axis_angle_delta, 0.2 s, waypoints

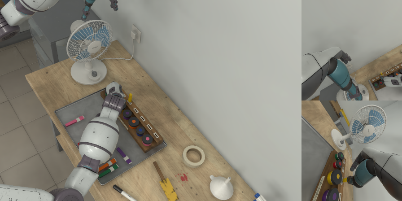R 853 -48 133, 56 4 -83, 23 95 20, 9, tips 22 37 153, 24 79 155, 8 54 92. L 816 91 581, 0 0 -100, -100 0 0, 119, tips 21 14 152, 30 -130 154, 6 -130 154. Base. Camera 283 -814 1371, 44 43 -79, 79 -60 12

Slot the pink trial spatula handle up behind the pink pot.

right position: -2.9 0.8 0.3; rotation: 0.41 0.54 -0.74 19.1; gripper: 0.9; thumb: 0.0 0.0 0.0; index: 0.0 0.0 0.0; middle: 0.0 0.0 0.0
left position: 0.1 0.0 0.0
base: 0.0 0.0 0.0
